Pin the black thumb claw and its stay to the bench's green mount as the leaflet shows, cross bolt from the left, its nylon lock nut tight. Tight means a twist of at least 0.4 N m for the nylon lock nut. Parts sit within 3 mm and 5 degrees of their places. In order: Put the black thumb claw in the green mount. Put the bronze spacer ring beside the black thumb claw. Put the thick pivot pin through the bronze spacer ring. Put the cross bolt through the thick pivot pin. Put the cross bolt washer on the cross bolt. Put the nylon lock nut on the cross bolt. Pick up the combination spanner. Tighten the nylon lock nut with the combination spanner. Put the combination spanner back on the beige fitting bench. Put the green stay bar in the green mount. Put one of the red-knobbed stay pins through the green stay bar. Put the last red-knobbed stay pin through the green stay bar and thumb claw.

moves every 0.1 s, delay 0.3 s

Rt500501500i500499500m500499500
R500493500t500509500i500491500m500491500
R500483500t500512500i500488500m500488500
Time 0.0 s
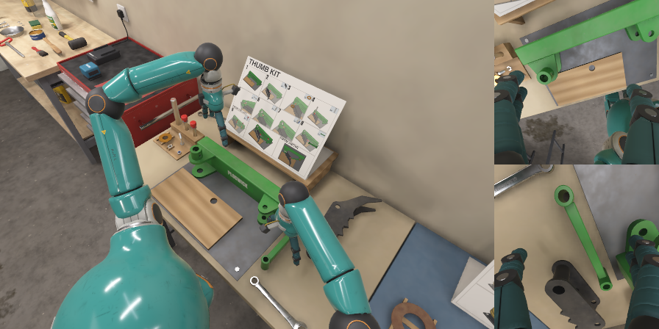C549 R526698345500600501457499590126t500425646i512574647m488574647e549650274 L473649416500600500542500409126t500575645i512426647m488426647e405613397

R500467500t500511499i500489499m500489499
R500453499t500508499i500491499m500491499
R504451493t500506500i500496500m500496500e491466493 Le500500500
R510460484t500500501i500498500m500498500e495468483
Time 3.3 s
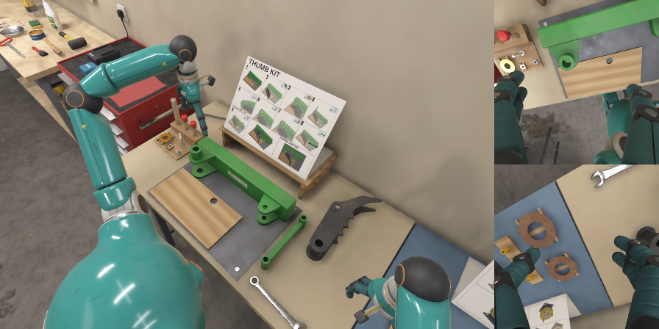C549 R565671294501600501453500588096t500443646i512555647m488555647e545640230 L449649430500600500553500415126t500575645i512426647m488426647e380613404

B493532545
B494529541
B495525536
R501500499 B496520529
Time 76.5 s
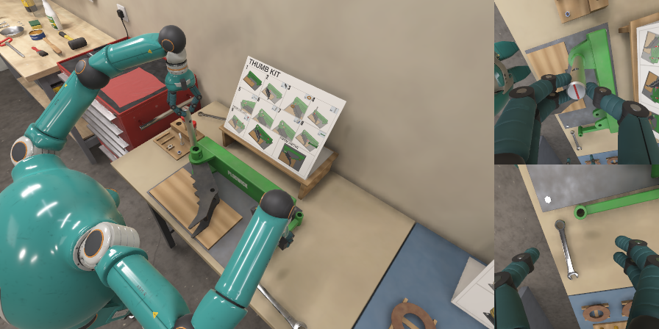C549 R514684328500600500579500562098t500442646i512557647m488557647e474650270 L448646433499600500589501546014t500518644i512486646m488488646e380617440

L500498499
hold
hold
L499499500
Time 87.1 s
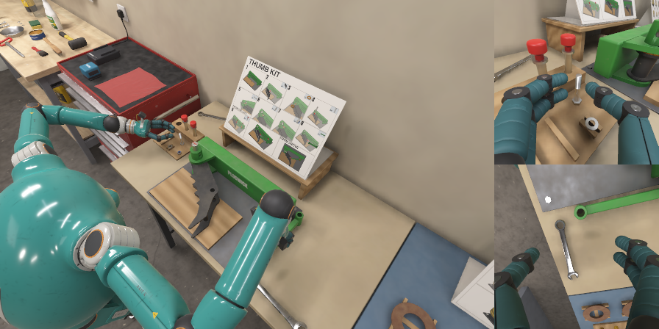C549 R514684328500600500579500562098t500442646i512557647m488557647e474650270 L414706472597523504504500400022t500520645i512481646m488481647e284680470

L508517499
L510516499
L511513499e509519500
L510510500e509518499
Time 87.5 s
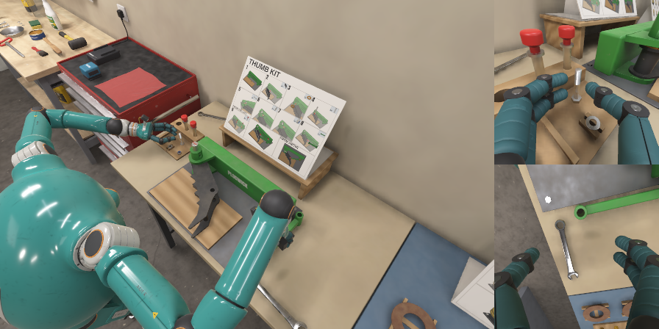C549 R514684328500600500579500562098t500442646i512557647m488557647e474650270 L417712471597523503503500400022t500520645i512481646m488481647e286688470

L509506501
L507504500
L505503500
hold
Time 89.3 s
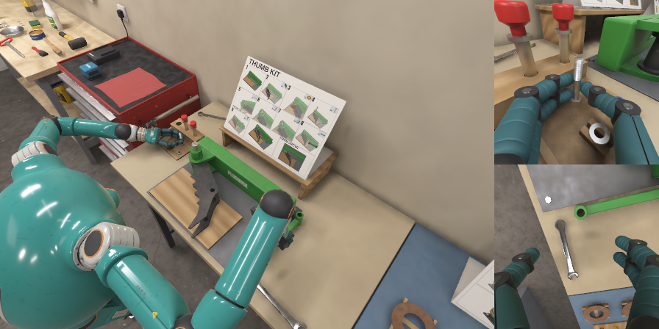C549 R514684328500600500579500562098t500442646i512557647m488557647e473650270 L423717471597523503503500400006t500512646i512489647m488489647e291696470

hold
hold
L500497500
L500493500e499501499
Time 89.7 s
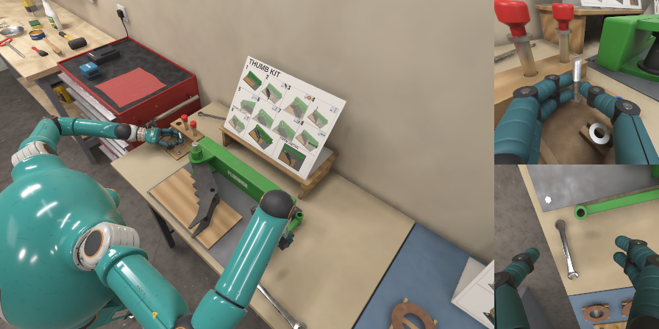C549 R514684328500600500579500562098t500442646i512557647m488557647e473650270 L423717471597523503503500400004t500511645i512489646m488489647e291696470

L500484499
L500476498501500501500
L502470494504501505500
L504470490508502510500
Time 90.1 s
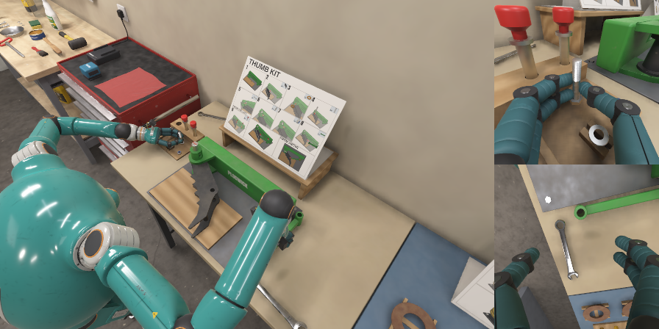C549 R514684328500600500579500562098t500442646i512557647m488557647e473649270 L423715471597523503503500400004t500511645i512489646m488489647e291696470

L507474487513503515500
L509479485516503519500
L510480483517505522500
L511480481518508525500
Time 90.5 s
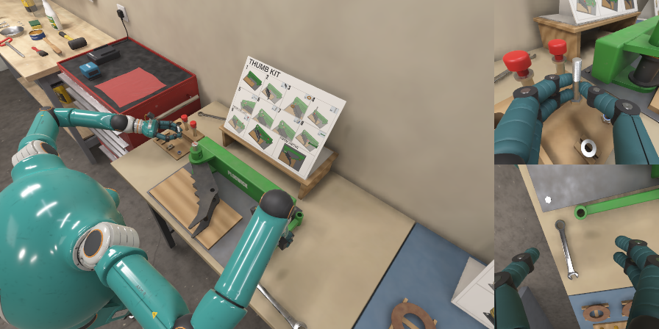C549 R514684328500600500579500562098t500442646i512557647m488557647e473649270 L424703468594533503500509400004t500511645i512489646m488489647e296680476

L511482479520507525500e556472512
L510486479523505524500
L508491480525501522500
L507495481527498519500
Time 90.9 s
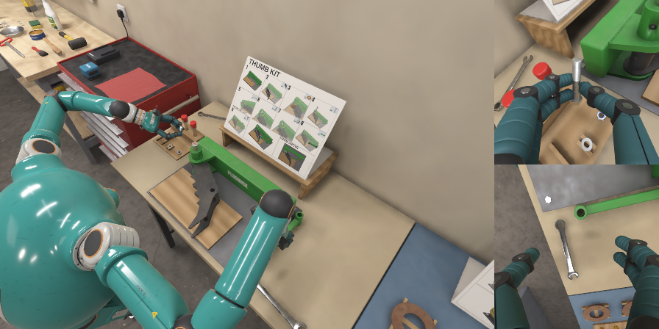C549 R514684328500600500579500562098t500442646i512557647m488557647e474649270 L428695461579561508484533407004t500511645i512489646m488490647e316667482

L506498481528496518500
L506500481527496519500e573472477
L506501482525496519500e565466471
L506501483521496517500e555463466
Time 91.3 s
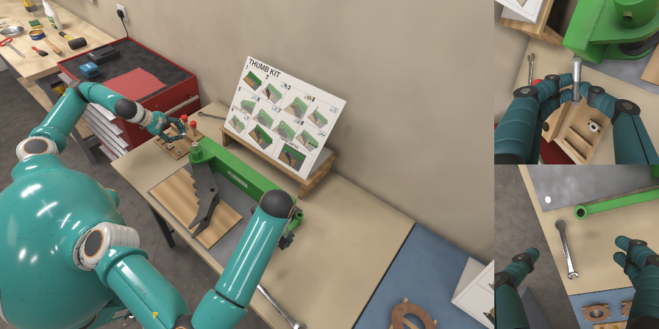C549 R514684328500600500579500562098t500442646i512557647m488557647e474650270 L431693453557575534468558425004t500511645i512489646m488490647e346658480

L507501485514497513500e539471471
L507502488507498507500e525483479
L506504491503499503500e515489486
L505504494e508492492
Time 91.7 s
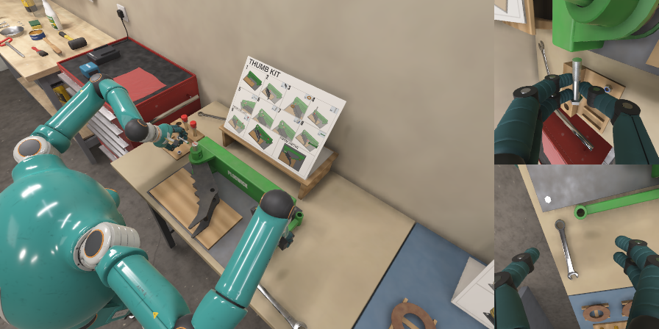C549 R514684328500600500579500562098t500442646i512557647m488557647e474650270 L433693446534570562454570446004t500511645i512489646m488490647e370644467

L504501497e502494496
hold
hold
hold
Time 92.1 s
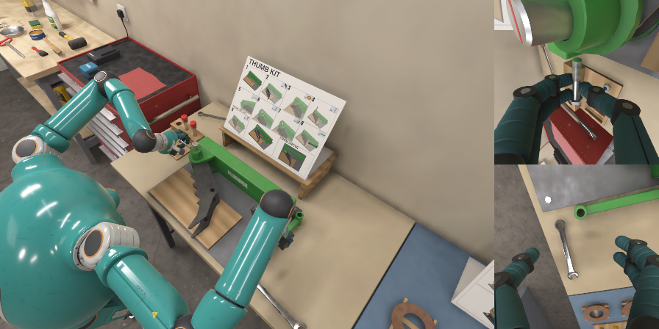C549 R514684328500600500579500562098t500442646i512557647m488557647e473649270 L435694443530569566452571448004t500511645i512489646m488490647e374640463

hold
L500500499
L501500498500500501500e501491495
L502499497501500502500e503489493
L503499497e504492493
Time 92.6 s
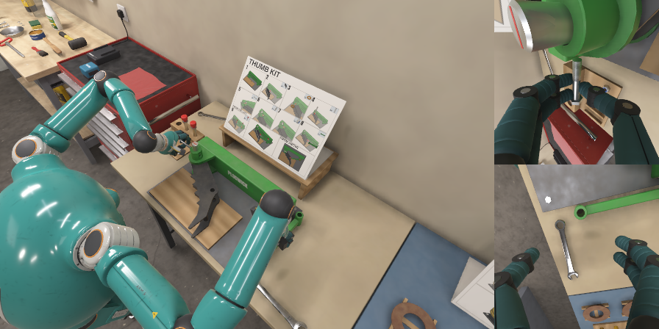C549 R514684328500600500579500562098t500442646i512557647m488557647e473649270 L436694443530569566452571448004t500511645i512489646m488490647e374640463

L502500497501500501500e504491492
L501501498e502492494
Le500495497
hold
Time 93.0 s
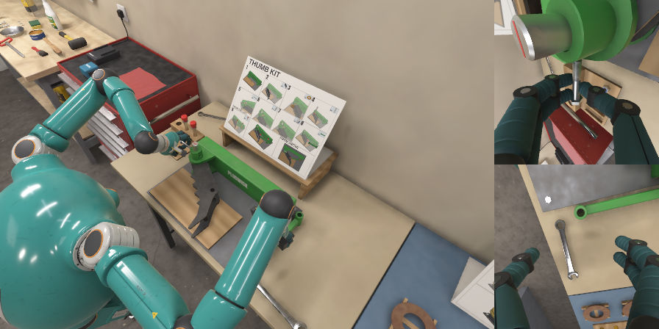C549 R514684328500600500579500562098t500442646i512557647m488557647e473649270 L436694441529569567450570449004t500511645i512489646m488490647e376635459

L500499500
hold
hold
Le500495497
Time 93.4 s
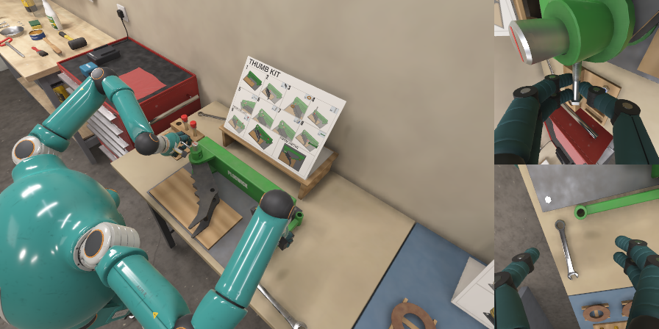C549 R514684328500600500579500562098t500442646i512557647m488557647e474650270 L437694441529569567450570449004t500511645i512489646m488490647e376634459

L501500500500500501500
L501499499e500491495
L501500499e500492495
L501499499e500495497
L501501499
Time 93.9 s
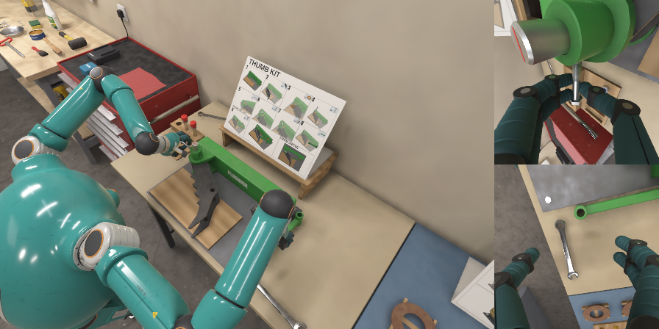C549 R514684328500600500579500562098t500442646i512557647m488557647e473650270 L437694441528569567449570449004t500511645i512489646m488490647e376632457

L501500499
L502500499
L502500498
L503500497
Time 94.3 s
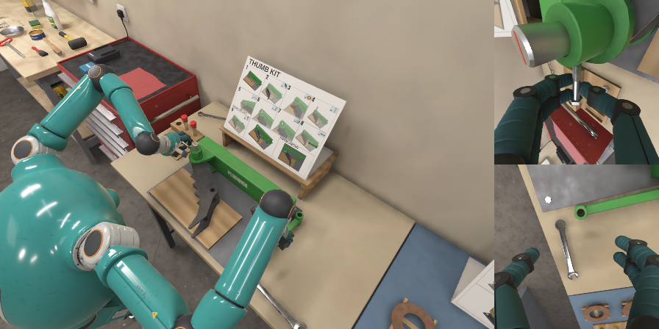C549 R514684328500600500579500562098t500442646i512557647m488557647e473649270 L437694441528569567449570449004t500511645i512489646m488490647e376631456

hold
L503499496
hold
hold
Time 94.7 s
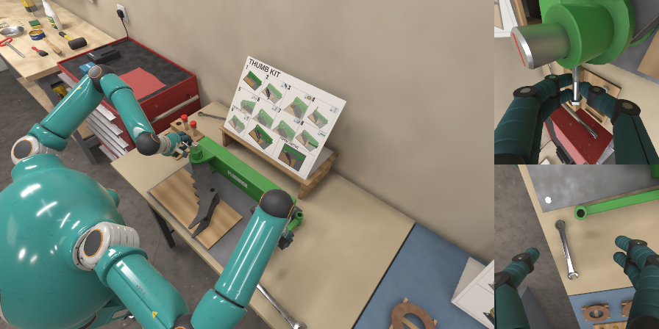C549 R513684329500600500579500562098t500442646i512557647m488557647e473649270 L437694441527569567450570449004t500511645i512490646m488490647e376631456

L501499498
L499499499
L500499500
hold
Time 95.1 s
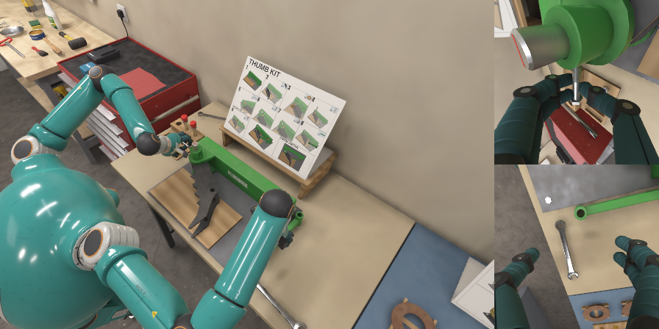C549 R513684329500600500579500562098t500442646i512557647m488557647e473649270 L437694441527569567449570449004t500511645i512489646m488490647e376631456

hold
L500500499
hold
L500500499501500500500
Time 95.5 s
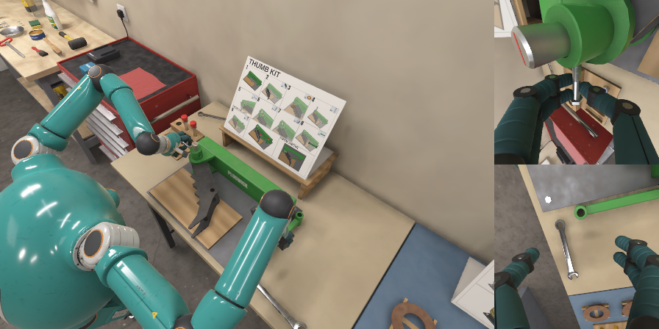C549 R514684328500600500579500562098t500442646i512557647m488557647e473649270 L437694441528569567449570449004t500511645i512489647m488490647e376631457

hold
hold
L500499499
L500500498
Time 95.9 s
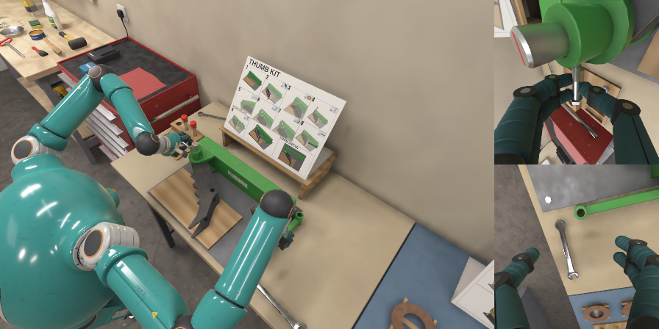C549 R514684328500600500579500562098t500442646i512557647m488557647e473649270 L437694441528568567449570450004t500511645i512489647m488490647e376631456

L501501498
L502500499
hold
L502499498
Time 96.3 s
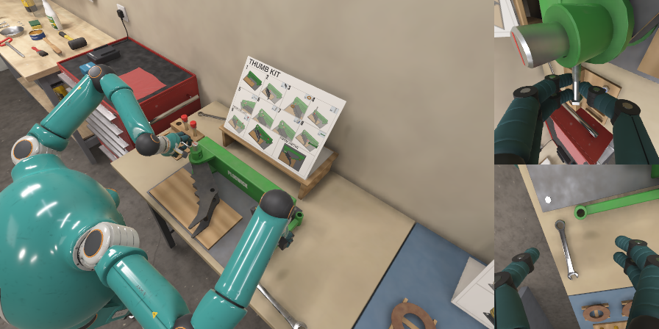C549 R514684328500600500579500562098t500442646i512557647m488557647e473649270 L437694441528568568449570450004t500511645i512489647m488490647e376631456

L503499497
hold
L503499496
hold
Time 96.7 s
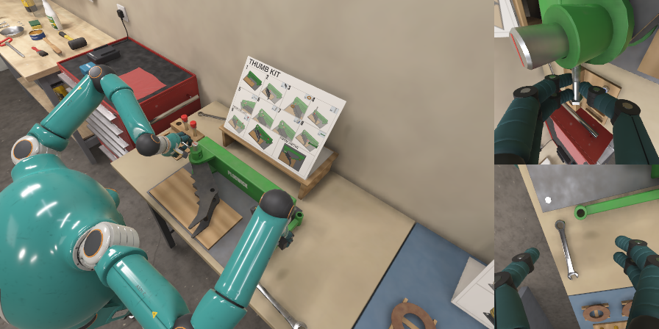C549 R514684328500600500579500562098t500442646i512557647m488557647e473649270 L437694441527568568449570450004t500511645i512489647m488490647e377631456

hold
L501499498
L500499500
hold
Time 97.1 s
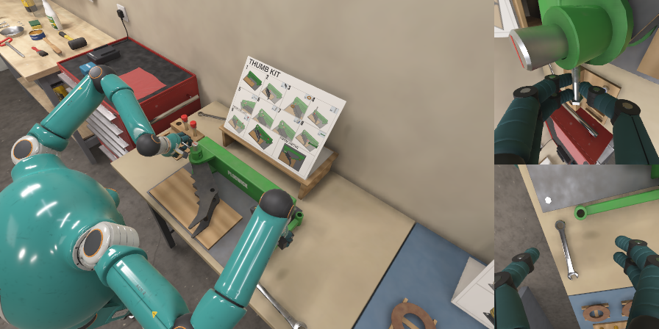C549 R513684329500600500579500562098t500442646i512557647m488557647e473649270 L437695441527568568449570450004t500511645i512489647m488490647e377631456

hold
hold
L500500499
L500500499501501501500
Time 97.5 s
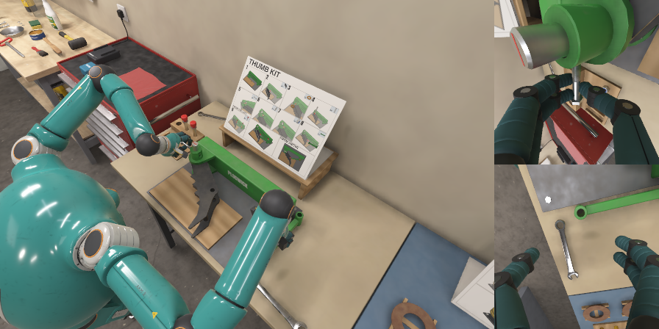C549 R514684328500600500579500562098t500442646i512557647m488557647e473649270 L437694441528568568449570450004t500511645i512489647m488490647e376631456

Lt500488495i500511495
L501499499
hold
L501500499
hold
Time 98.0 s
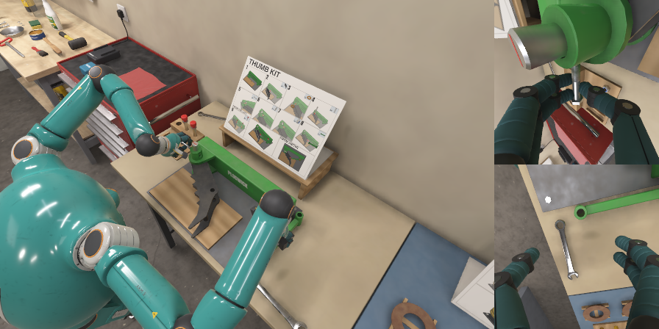C549 R514684328500600500579500562098t500442646i512557647m488557647e473649270 L437694441528568568448570451004t500511645i512489647m488490647e376631456

hold
L501500499
L502500499
L502500498
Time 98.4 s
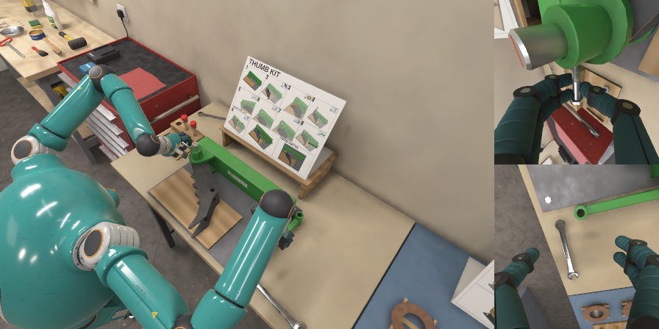C549 R514684328500600500579500562098t500442646i512557647m488557647e473649270 L437694441528568568448570451004t500511645i512489646m488490647e376631456

L502500497
L503499496
hold
hold
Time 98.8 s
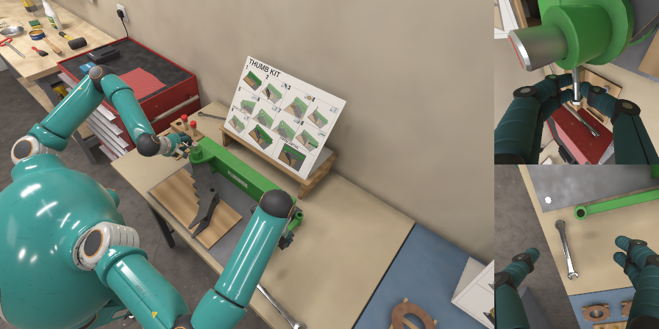C549 R514684328500600500579500562098t500442646i512557647m488557647e473649270 L437695441527568568448570451004t500511646i512490646m488490647e377631456

L502499497
L501499498
L500499499
L500499499
L500500499
hold
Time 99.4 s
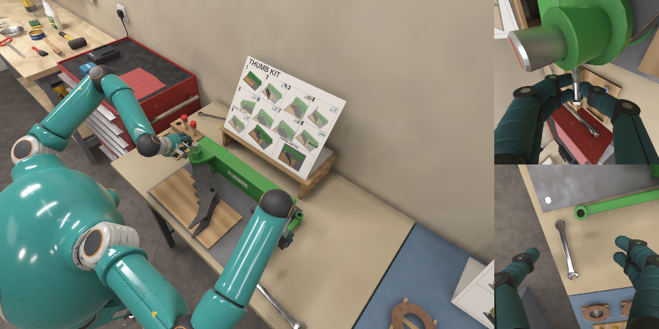C549 R514684328500600500579500562098t500442646i512557647m488557647e473649270 L437694441527568568448570451004t500511646i512490646m488491647e377631456

hold
L500499500501500501500
L500499500501500502500
L499500500501500503500
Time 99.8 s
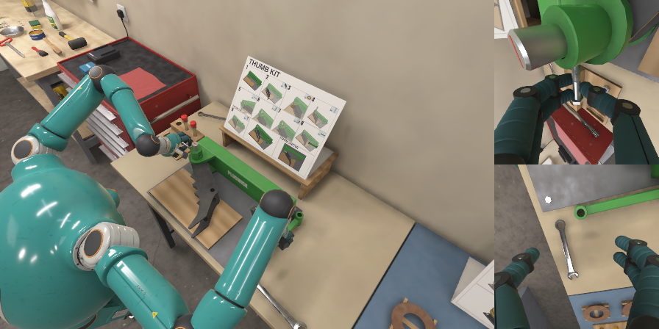C549 R514684328500600500579500562098t500442646i512557647m488557647e473649270 L437695441528568568448570451004t500511646i512490646m488491647e377631456

L499500501501500502500
hold
hold
hold
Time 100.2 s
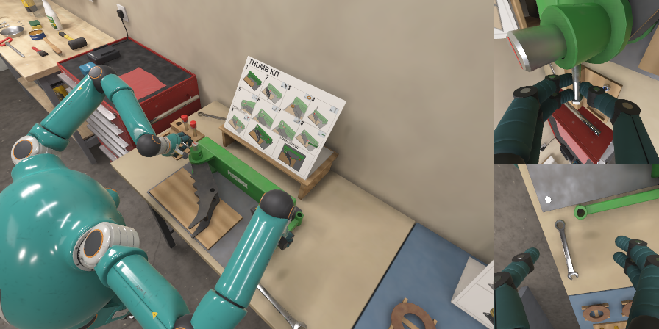C549 R514684328500600500579500562098t500442646i512557647m488557647e473649270 L437694441526568569446569452004t500511646i512490646m488491647e377630455

hold
L500500501501499500500
L500500501501498500500e502496495
L500500500501498500500e502494494
Le501495496
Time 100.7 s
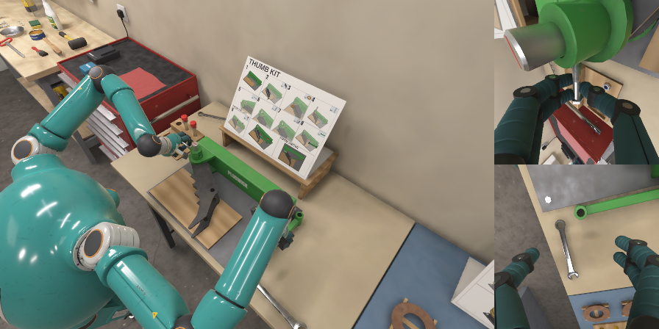C549 R514684328500600500579500562098t500442646i512557647m488557647e473649270 L437694441525567570446570452004t500511646i512490646m488491647e377630455

hold
hold
hold
L500500500500499501500
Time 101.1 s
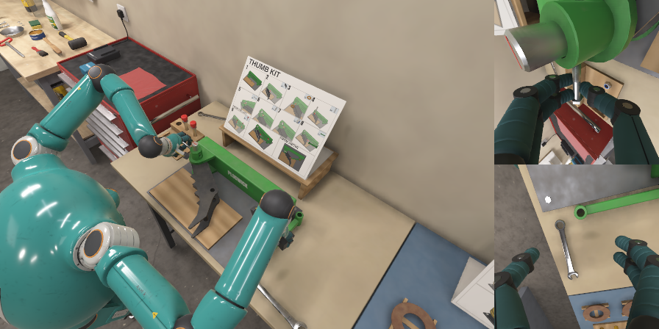C549 R514684328500600500579500562098t500442646i512557647m488557647e473649270 L437694441524567571447570452004t500511646i512490646m488491647e378628453

L500500500499499501500
hold
hold
hold
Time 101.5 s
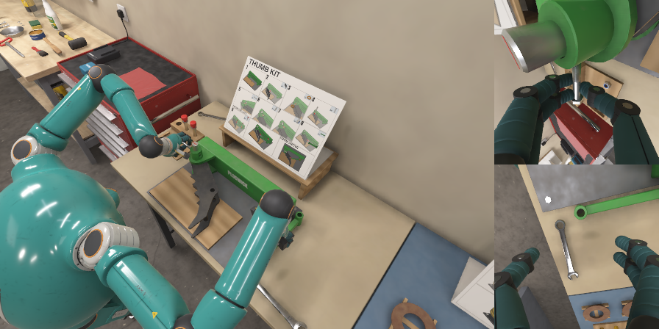C549 R514684328500600500579500562098t500442646i512557647m488557647e473649270 L437695441523567570447569451004t500511646i512490646m488491647e378629453

L501500499
hold
L501499499
L500499499
hold
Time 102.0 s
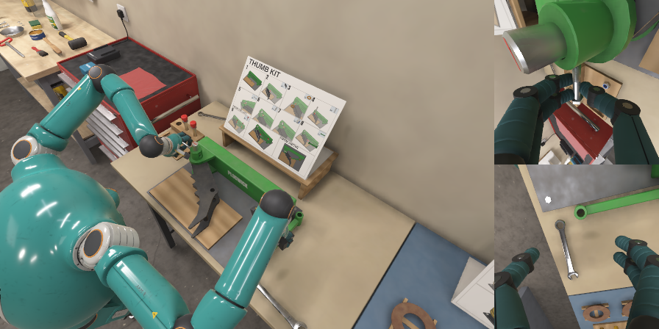C549 R514684328500600500579500562098t500442646i512557647m488557647e473649270 L437695441523567570447569451004t500511646i512490646m488491647e378629453

L500500499
L501501499
hold
hold
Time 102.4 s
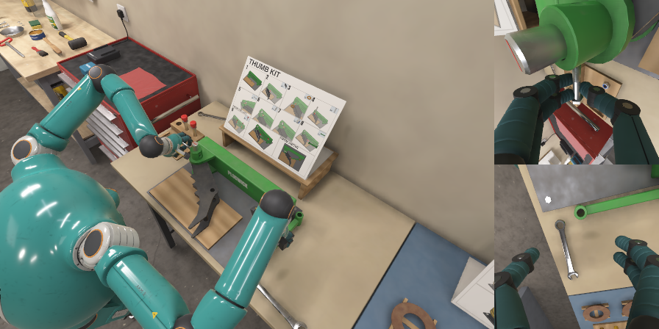C549 R514684328500600500579500562098t500442646i512557647m488557647e473649270 L437694441523567570447569451004t500511646i512490646m488491647e378629453

L501500501
hold
hold
L501500500
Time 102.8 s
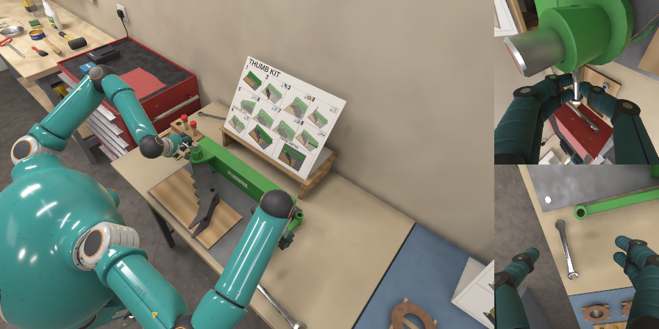C549 R514684328500600500579500562098t500442646i512557647m488557647e473649270 L437695441523567570447569451004t500511646i512490646m488491647e379629453

L501499499
L501500498
L501500498
hold
L500499499
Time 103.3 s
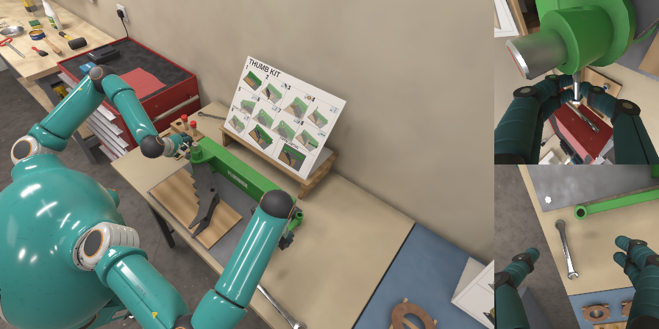C549 R514684328500600500579500562098t500442646i512557647m488557647e473649270 L438695441523567570447569451004t500511646i512490646m488491647e379629452

hold
hold
hold
L501500499
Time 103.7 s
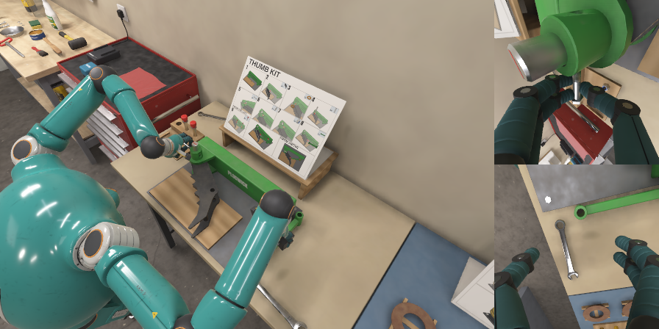C549 R514684328500600500579500562098t500442646i512557647m488557647e473649270 L438694440523567570447569451004t500511646i512490646m488491647e379629452

hold
L502500498
L503500497
L504500496t500487494i500509496m500508496
L504500496
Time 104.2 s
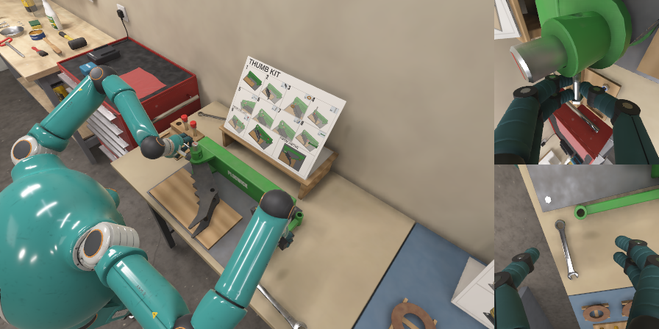C549 R514684328500600500579500562098t500442646i512557647m488557647e473649270 L439694440523567570447569451004t500511646i512490646m488491647e380629452

L503500498
L502500499
hold
hold
